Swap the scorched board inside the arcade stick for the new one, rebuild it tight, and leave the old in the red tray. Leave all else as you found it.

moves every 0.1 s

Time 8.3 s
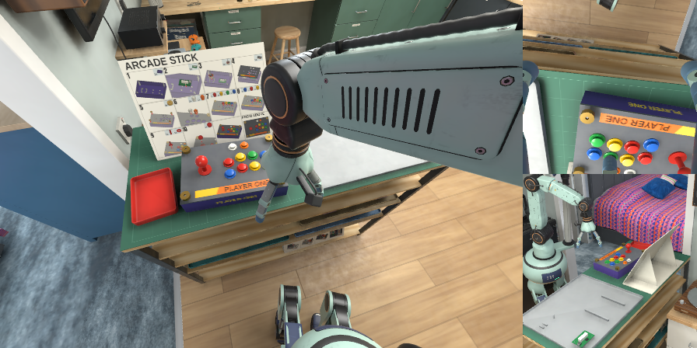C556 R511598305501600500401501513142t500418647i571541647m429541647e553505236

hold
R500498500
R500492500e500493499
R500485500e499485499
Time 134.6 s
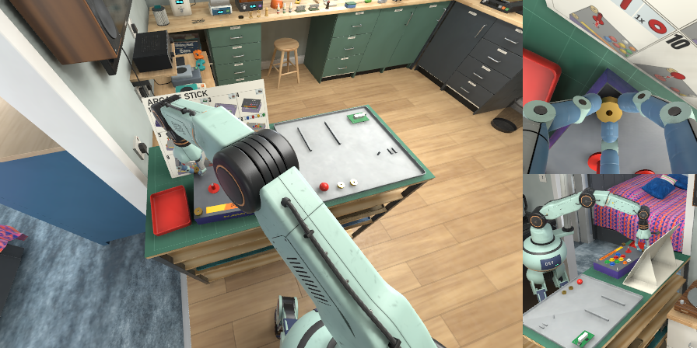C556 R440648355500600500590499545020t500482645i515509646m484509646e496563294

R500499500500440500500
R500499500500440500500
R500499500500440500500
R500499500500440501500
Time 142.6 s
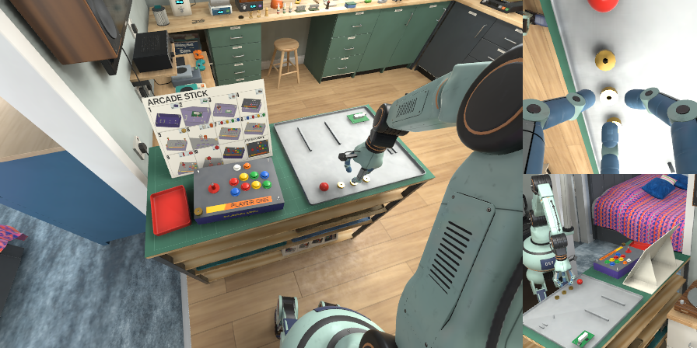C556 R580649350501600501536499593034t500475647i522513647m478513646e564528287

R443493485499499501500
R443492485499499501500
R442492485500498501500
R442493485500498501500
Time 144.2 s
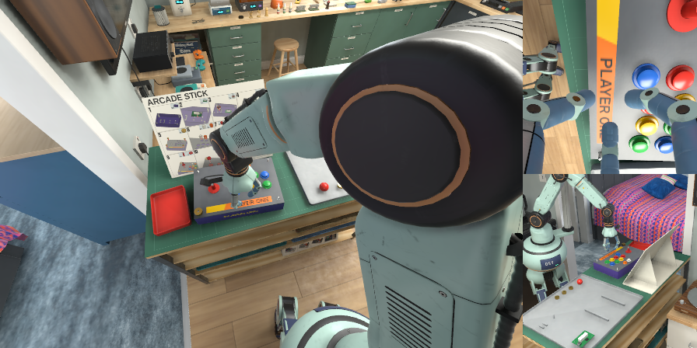C556 R480641323501600501527499596034t500475647i522513647m478513646e523522274

R442499485500498501500
R444499486
R451499487499499501500
R459499489499498501500
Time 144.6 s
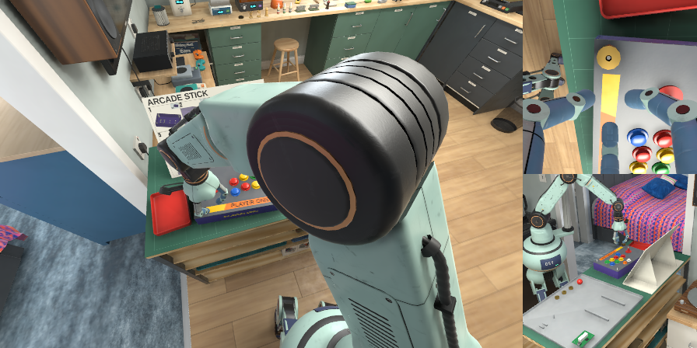C556 R456640317501600500525499597034t500475647i522513647m478513646e511527273

R472500493
R482500495
R491500498
hold
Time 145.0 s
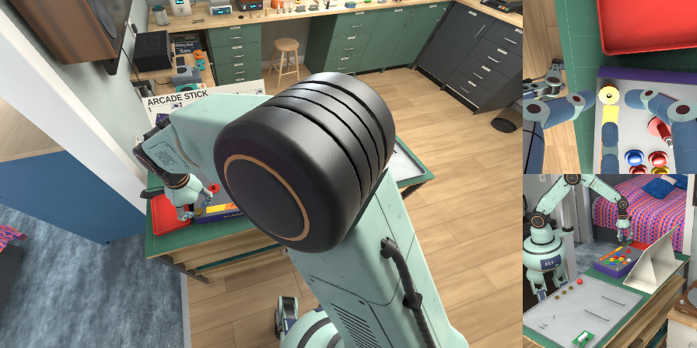C556 R447640314500600500524500597034t500475647i522513647m478513646e506530273

hold
hold
R501503500500523500500
R501508500500547500500
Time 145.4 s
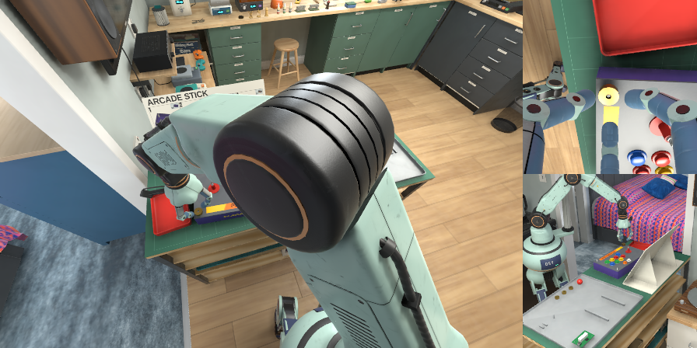C556 R448641314500600500536500593034t500475647i522513647m478513646e506530273

R501510500500556500500
R500509500500555500500
R500509500500556500500
R501509500500557499500
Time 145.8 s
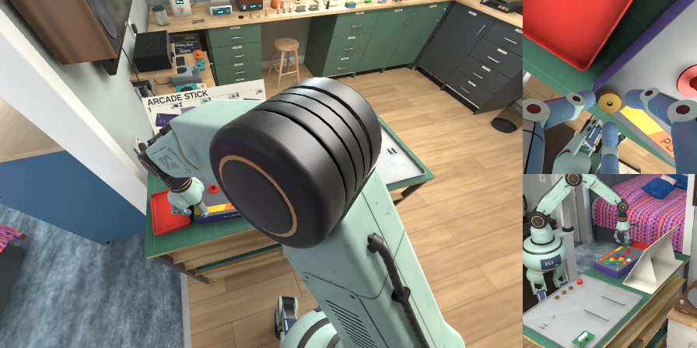C556 R448645314500600500594500535034t500475647i522513647m478513646e505532274

R500509500500556500500
R500509500500552500500t500505500i496497500m504498500
R500507499500532500500
R500504499500512500500t500505500i496497500m504498500
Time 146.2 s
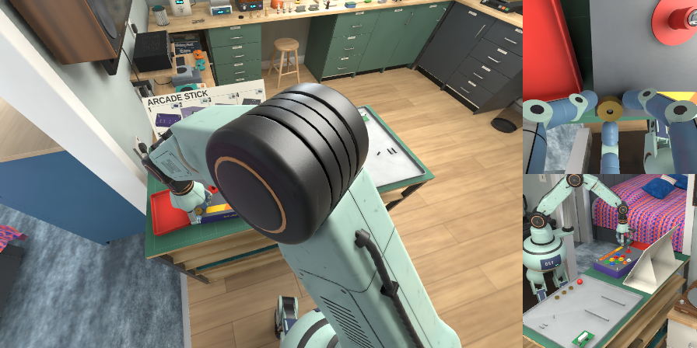C556 R448649314500600500594500467028t500478647i519511647m481511647e504533275

Rt500505500i495497500m504497500
Rt500501500i498499500m501499500
Rt500505498i494497497m506496497
Rt500509495i488493493m512493493
R500500500500496500500t500513494i484491491m516491491
